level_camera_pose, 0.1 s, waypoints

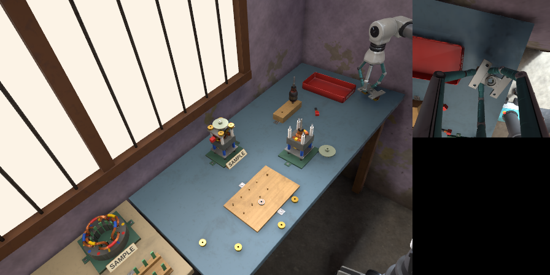R 641 918 1210, -1 100 1, 42 1 -91, 32, tips 0 -20 198, 21 12 199, -20 11 199. Base. Camera 1004, -10 68 73, 99 15 0
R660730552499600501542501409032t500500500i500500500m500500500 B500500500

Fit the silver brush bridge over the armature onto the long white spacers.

R647722541499600500565501424017t500515496i475487491m525487490
